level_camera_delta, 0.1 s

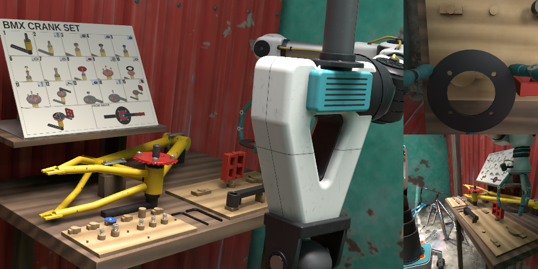R 218 408 1777, 0 100 0, -95 0 -30, 117, tips 0 -64 199, 56 33 199, -57 33 199. Base. Camera 531, 2 22 98, 99 -11 0

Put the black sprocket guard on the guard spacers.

R465460465500500500485t500504500i494497500m506497500 B500500500
